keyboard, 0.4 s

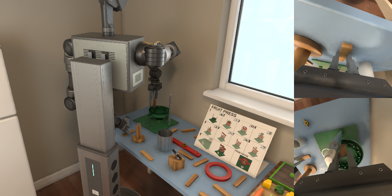R 68 722 1682, 0 100 1, 75 0 66, 23. L -131 889 1431, 45 79 43, -69 0 72, 23. Base. Camera 1667, 0 40 92, 100 -1 0

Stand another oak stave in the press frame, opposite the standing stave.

R> r1 z16 L> d2 r43 w7 e1 l1 x22
